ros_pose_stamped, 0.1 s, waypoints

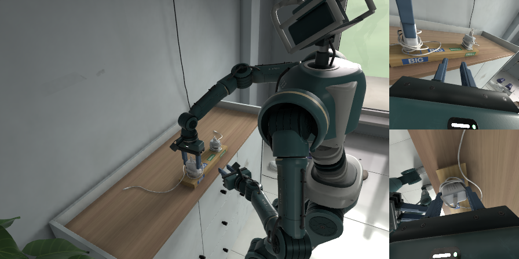R 461 125 87, 1 -1 -100, 100 1 1, 54. L 341 55 51, 84 -52 -16, -52 -85 1, 30. Base. Camera -104 895 809, 49 -71 -50, -84 -53 -8
right_pose: {position: {x: 0.4609, y: 0.1253, z: 0.0869}, orientation: {x: 0.705, y: 0.709, z: 0.001, w: 0.006}}
right_gripper: {position: 0.0541}
left_pose: {position: {x: 0.3415, y: 0.0548, z: 0.0505}, orientation: {x: 0.735, y: -0.205, z: 0.621, w: 0.180}}
left_gripper: {position: 0.0304}
base: {forward: 0.0000, left: 0.0000, turn_left: 0.000}

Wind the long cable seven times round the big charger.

right_pose: {position: {x: 0.4602, y: 0.1248, z: 0.0817}, orientation: {x: 0.704, y: 0.710, z: -0.003, w: -0.001}}
right_gripper: {position: 0.0446}
left_pose: {position: {x: 0.3419, y: 0.0548, z: 0.0501}, orientation: {x: 0.735, y: -0.207, z: 0.620, w: 0.179}}
base: {forward: 0.0002, left: 0.0000, turn_left: 0.001}
